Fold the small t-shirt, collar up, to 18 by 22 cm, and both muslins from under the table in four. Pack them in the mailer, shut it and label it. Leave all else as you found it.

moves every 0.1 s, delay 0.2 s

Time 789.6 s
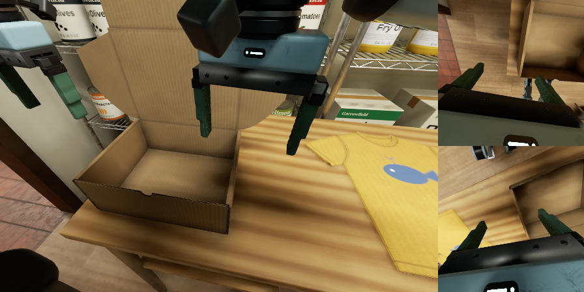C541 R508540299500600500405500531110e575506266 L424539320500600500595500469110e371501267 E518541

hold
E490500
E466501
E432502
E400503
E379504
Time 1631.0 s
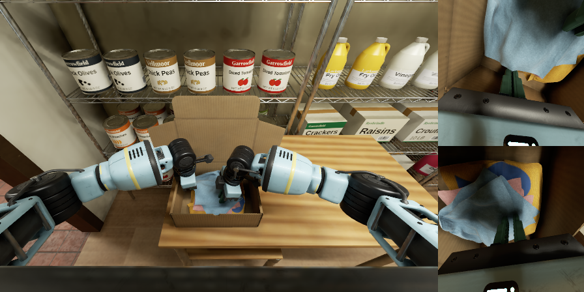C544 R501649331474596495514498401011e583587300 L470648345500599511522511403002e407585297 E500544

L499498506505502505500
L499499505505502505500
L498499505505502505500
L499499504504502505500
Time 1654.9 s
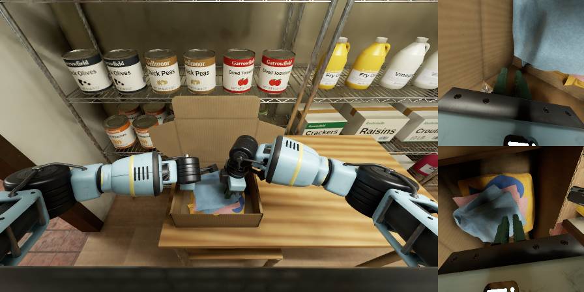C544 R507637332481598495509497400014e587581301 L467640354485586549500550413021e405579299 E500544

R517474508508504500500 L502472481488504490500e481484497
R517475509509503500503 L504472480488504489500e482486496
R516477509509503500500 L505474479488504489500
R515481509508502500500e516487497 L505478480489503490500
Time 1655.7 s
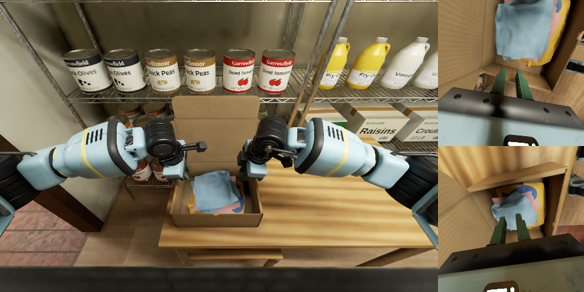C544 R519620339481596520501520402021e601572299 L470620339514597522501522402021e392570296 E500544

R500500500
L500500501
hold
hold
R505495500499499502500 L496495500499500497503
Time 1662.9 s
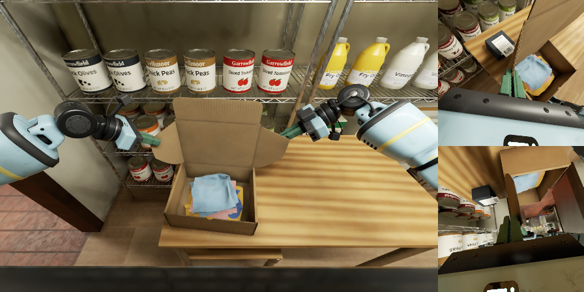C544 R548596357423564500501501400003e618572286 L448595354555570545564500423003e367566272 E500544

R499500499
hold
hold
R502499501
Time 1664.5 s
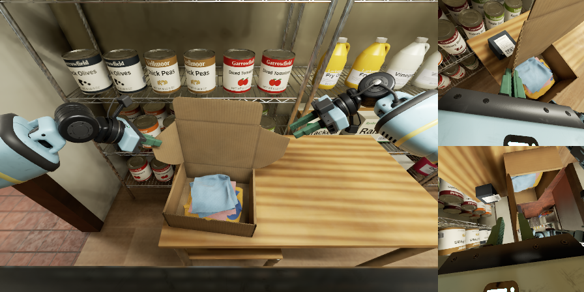C544 R557587356423564501501502400030e622567284 L449595353552571547567500426003e367565272 E500544

hold
R501501500500500503500
R502502499500501506500
R504504498500502509500
R504505497501503512500
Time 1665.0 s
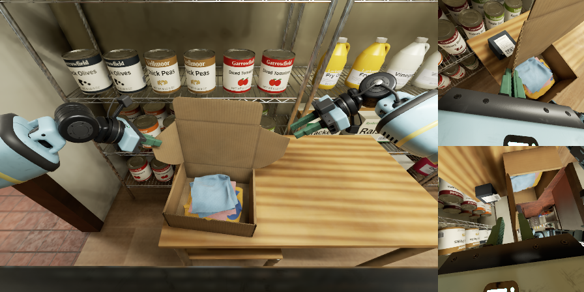C544 R558588356422562501500502400030e622569283 L449595353552571547567500426003e367565272 E500544

R504506497501503513500
R503506497501503513503
R502506497501503514500
R501506497501503514500
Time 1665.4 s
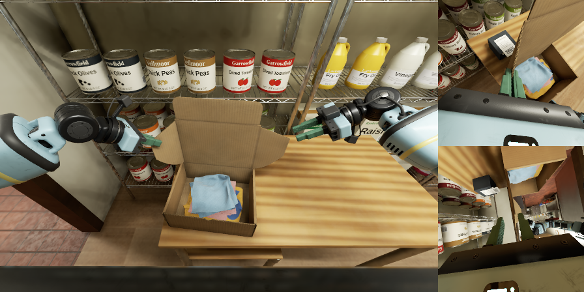C544 R559590355412548505496502400030e625574278 L449595353552571547567500426003e367565272 E500544

R500506498500503513500
R499507498500503513500
R499508498501503513500
R499509497501503513500
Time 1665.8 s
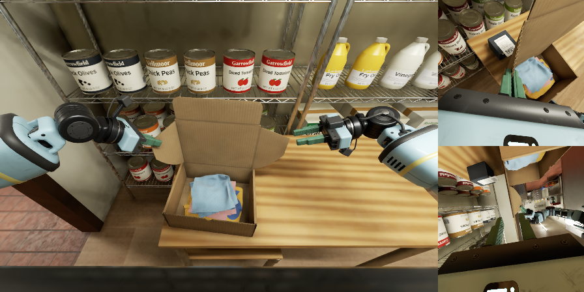C544 R559592354405530509491502400033e625581273 L449595353552571547567500426003e367565272 E500544

R498508498501503514500
R498507498501503513497
R497504499501502511497
R495501500500502508500
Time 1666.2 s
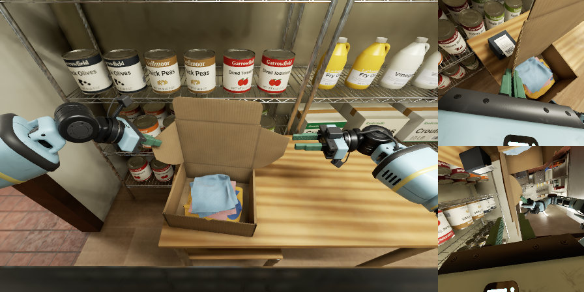C544 R559596353401510514486501401033e623588269 L449595353552571547567500426003e367565272 E500544

R489500502500501505500
R484499503500500502494
R482500503
R482500503500500500496
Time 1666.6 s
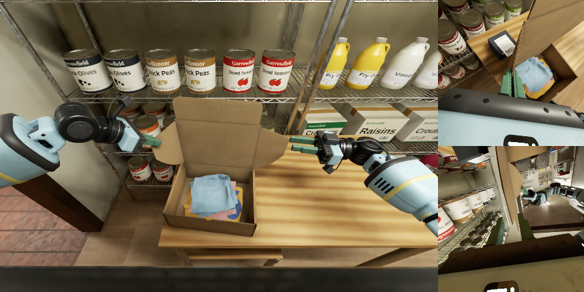C544 R555596353401500516484500401024e621592269 L449595353552571547567500426003e367565272 E500544

R486500502
R491500502
R495501501
hold
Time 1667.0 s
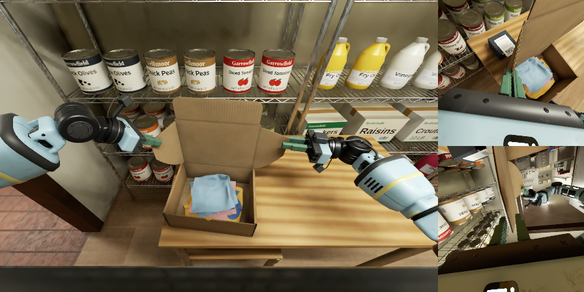C544 R549596354401500516484500401020e619593270 L449595353552571547567500426003e367565272 E500544

hold
R501500500500500500490
hold
hold
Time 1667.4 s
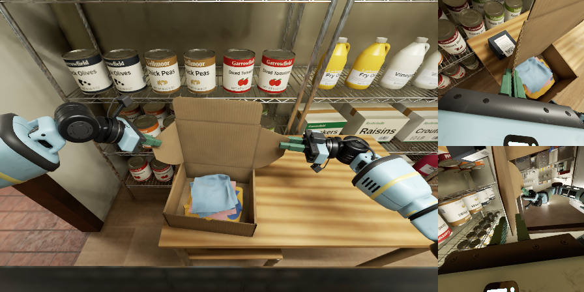C544 R548596354401500516484500401019e619593271 L449595353552571547567500426003e367565272 E500544

hold
R500500500500500500490
hold
hold
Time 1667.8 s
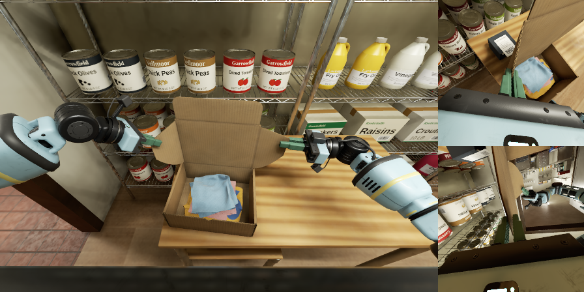C544 R548596354401500516484500401003e619593271 L449595353552571547567500426003e367565272 E500544

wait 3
R499500500500503500500 L501500500500498500500
R499499499500506500500 L502500499500496500500
R499500497500509500500 L503501498500495500500
R499500497500511500500 L503501497500494500500
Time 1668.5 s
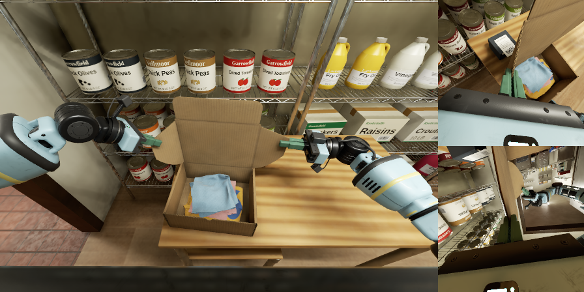C544 R548596354402500519481500402002e620593268 L449595353551571548569500427003e367565272 E500544

R498500497499513500500 L503501496500493500500
R498500498499514500500 L504501497500493500500
R497500498499515500500 L504500497500493500500
R497500498499515500500 L504500497500493500500e502499503
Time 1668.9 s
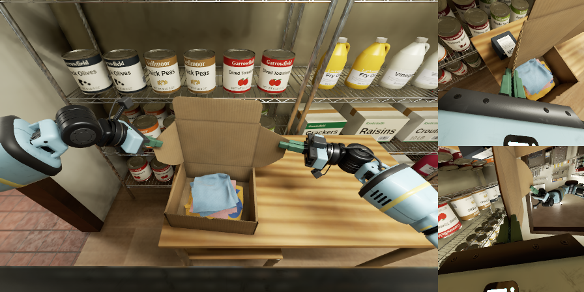C544 R547596353406500535465500406002e624594260 L450595352546571553575500434003e367566272 E500544

R496500498499514500500 L504501497500493500500e502499504
R496500499499514500500 L505500497500493500500
R495501499500514500500 L505500497500492500500
R495500499500514500500 L504500498500493500500
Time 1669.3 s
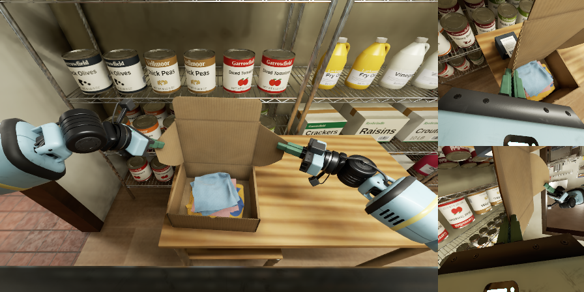C544 R546596352416500554446500416002e628594253 L451595351540571558582500443003e368566274 E500544

R494500499499514500500 L504501498500493500500
R494500500499514500500 L504500498500493500500
R493500500500514500500 L505501498500493500500
R493500500500514500500 L505500498500492500500
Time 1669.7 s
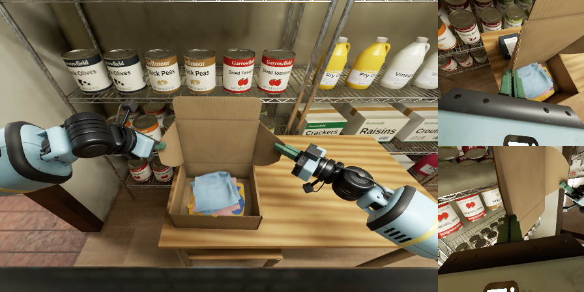C544 R543596351429500570430500429002e629592252 L453595350533571562588500453003e370568276 E500544

R492500498500515500500 L506500498500490499500
R492500497500515500500 L507500498500489499500
R491500496500516500500 L508500498500488500500
R491501497500516500500 L508500498500488500500
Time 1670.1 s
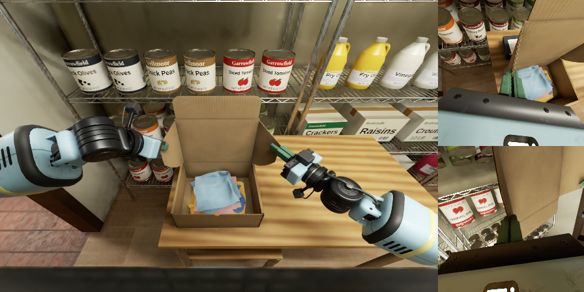C544 R540596350446500584416500446002e628592255 L455595348525571566594500465003e374570280 E500544

R491501497500516500500 L508500498500489500500
R490501497500516501500e475523510 L508500499500489500500
R490501498500516501500e470524511 L508500499500488500500
R490501499500516500500 L508500500500488500500
